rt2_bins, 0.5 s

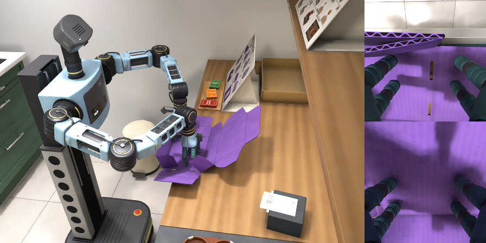R 524 -52 878, 8 1 -100, 2 100 1, 68, tips 19 -42 130, 19 43 131, -19 42 131, -19 -42 131. L 449 106 887, 0 -6 -100, 2 100 -6, 68, tips 19 43 131, 19 -42 131, -19 -42 131, -19 42 131. Base. Camera 736 -1126 1838, -18 80 -58, 98 18 -6

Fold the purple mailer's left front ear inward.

0 128 128 128 128 128 128 101 128 128 128 128 128 128 128 128 128 128 128 128 163 148 136 106 128 125 96 128 128 128 128 127 128 128 128 128 128 128 128 128 128 128
